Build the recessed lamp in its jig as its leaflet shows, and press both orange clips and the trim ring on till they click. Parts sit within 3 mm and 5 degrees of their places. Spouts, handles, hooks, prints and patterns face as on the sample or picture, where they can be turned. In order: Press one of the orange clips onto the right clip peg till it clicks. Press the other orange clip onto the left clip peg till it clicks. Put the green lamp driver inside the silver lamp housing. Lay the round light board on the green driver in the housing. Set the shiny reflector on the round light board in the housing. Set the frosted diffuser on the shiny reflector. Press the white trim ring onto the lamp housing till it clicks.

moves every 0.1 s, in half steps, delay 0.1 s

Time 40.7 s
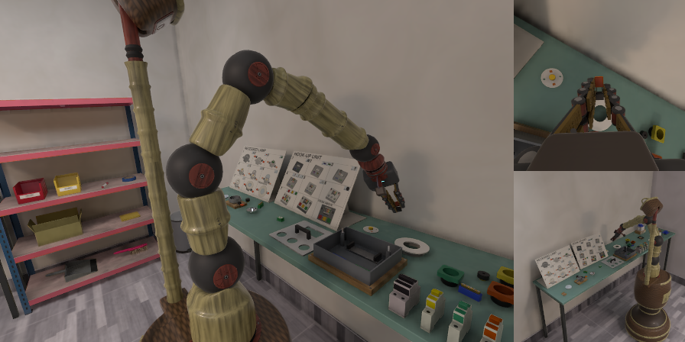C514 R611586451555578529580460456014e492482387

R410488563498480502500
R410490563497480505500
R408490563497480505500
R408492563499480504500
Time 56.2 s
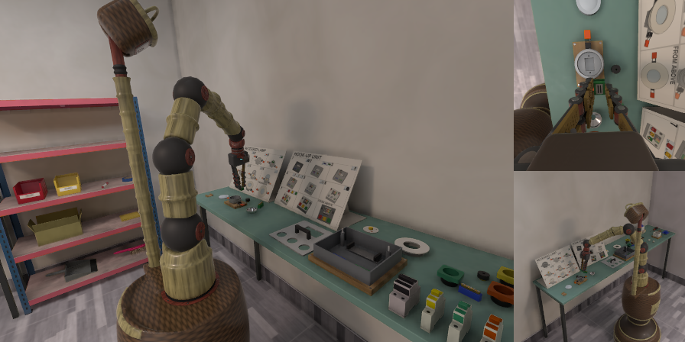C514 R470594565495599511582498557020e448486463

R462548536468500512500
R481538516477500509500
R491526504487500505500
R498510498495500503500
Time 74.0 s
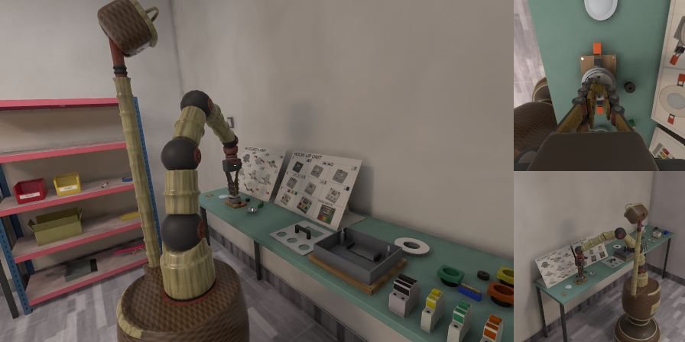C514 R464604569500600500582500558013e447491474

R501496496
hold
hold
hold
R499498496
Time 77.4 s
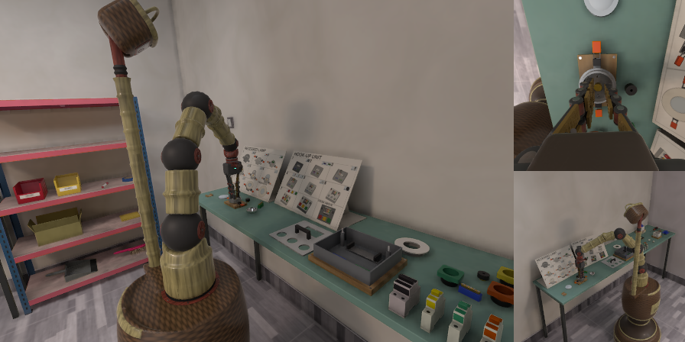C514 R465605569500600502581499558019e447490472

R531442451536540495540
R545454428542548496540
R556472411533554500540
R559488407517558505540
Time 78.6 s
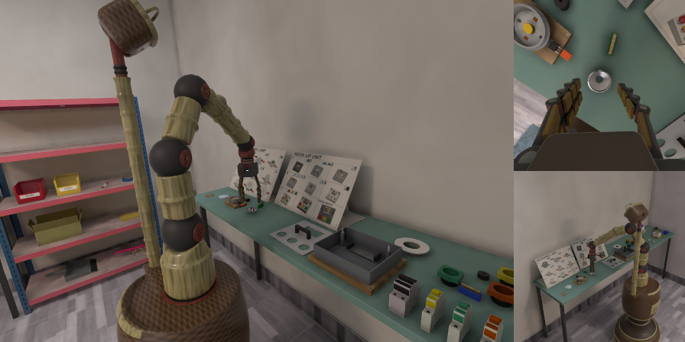C514 R487605535501600501597499475067e450483451

hold
hold
R500512500
R500526500
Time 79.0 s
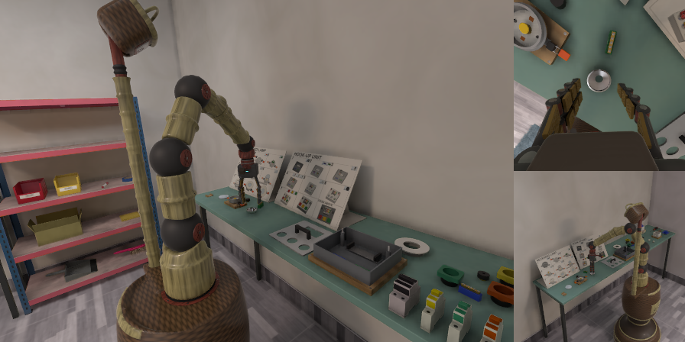C514 R487605535501600500597499474067e450483451

R500532500498500502500
R500526500
R500522498
R499518496502500500482
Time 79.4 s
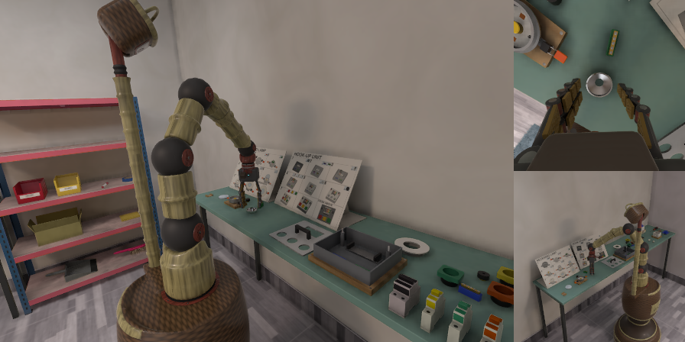C514 R487611535500600499597500474067e452485455

R499510496
R500502498
R500498498
hold
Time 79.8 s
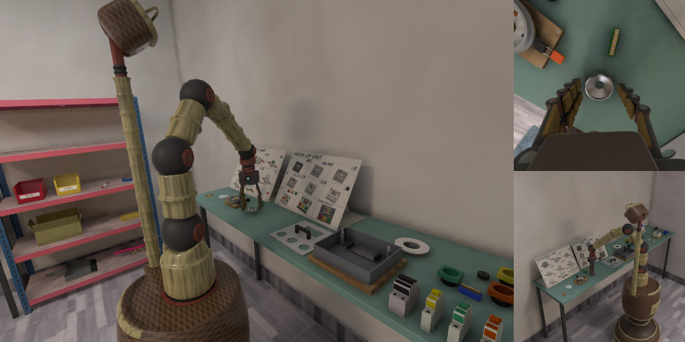C514 R487614535500600500597500474066e452485455

hold
hold
hold
hold
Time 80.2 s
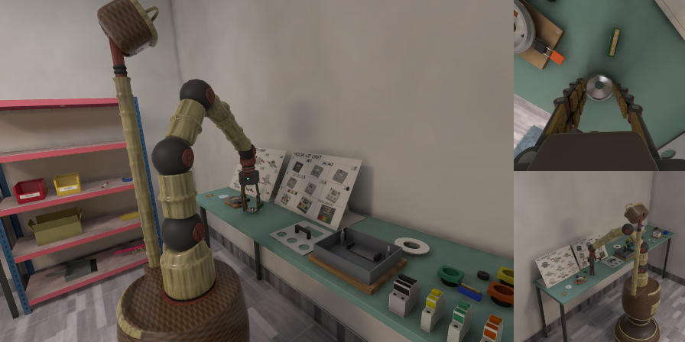C514 R487614535500600500597500474052e452485455

hold
R500480498502500500500
R498462500505500497500
R494436509517500493500
R484422522530500486500
R469424547540500484500
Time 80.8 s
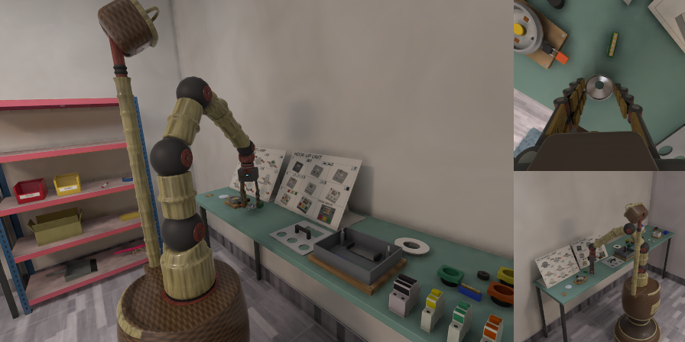C514 R486606537504600508597499474052e447482445

R452442569538500488500
R443466583
R440484589501500504500
R440502587480500512500
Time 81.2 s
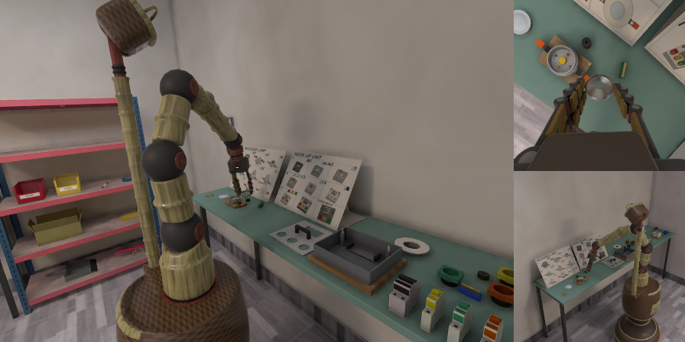C514 R476595551511596527596497473052e444481445

R443510581468500514500
R451518563468500512500
R464522544473498509500
R480520520483498505500
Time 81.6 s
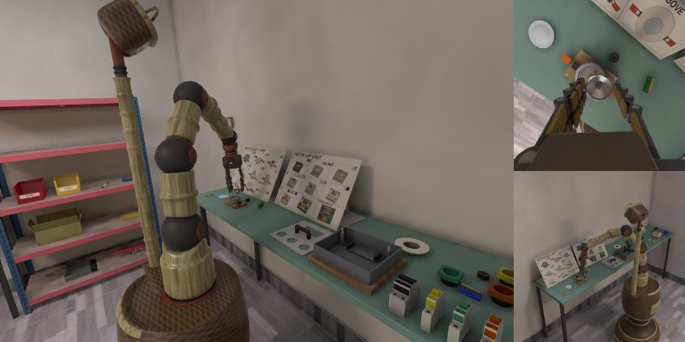C514 R466598567503600507596499474052e446488469

R491514506491500504500
R498506498
hold
hold
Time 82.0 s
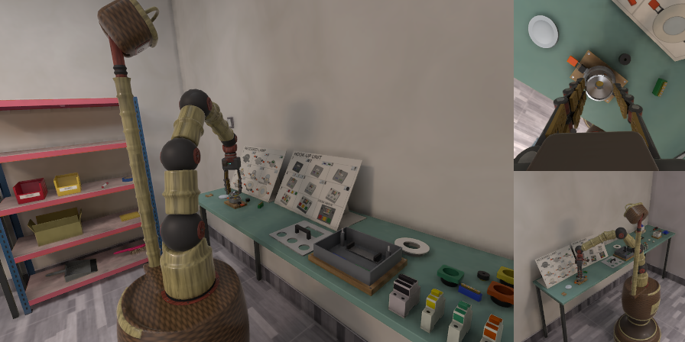C514 R464602569500600500597500474052e446491473

hold
R500498498
R500502498
R500506498
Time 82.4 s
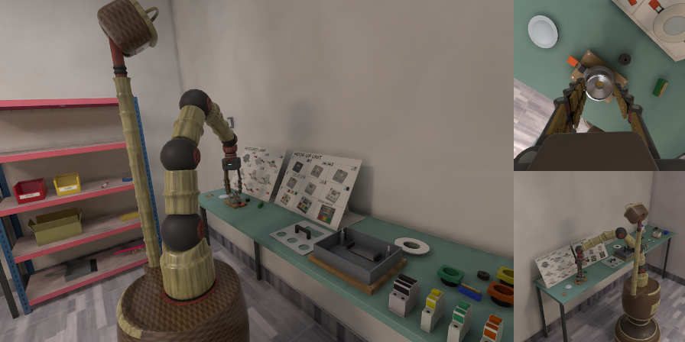C514 R464602569500600500597500474052e446491473

R499508496
R499508496
R499508496
R500508498
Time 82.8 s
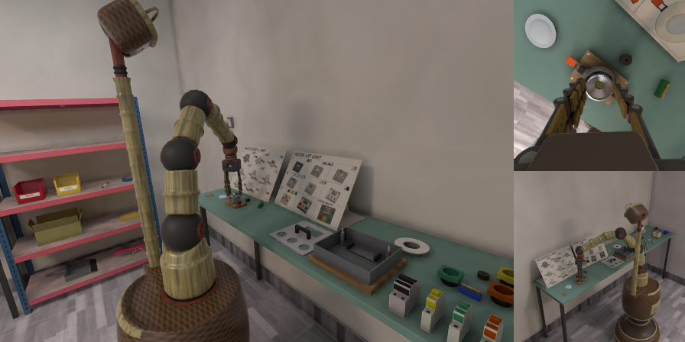C514 R464604569500600501597500474052e446491474

R500508498
R500508498
R499508496
R499506496
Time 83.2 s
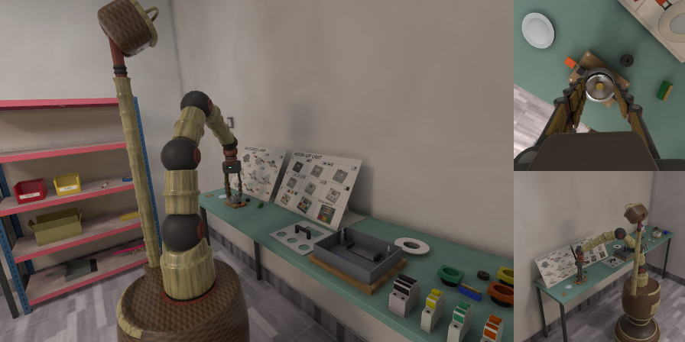C514 R464607569500600500597500474052e447492475

hold
R500496498
hold
hold
R499496496
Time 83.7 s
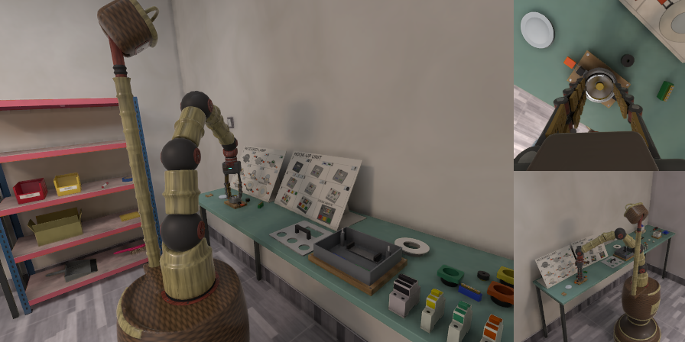C514 R464607569500600500597500474052e447492475

hold
hold
R500496498500500500509
R500494498
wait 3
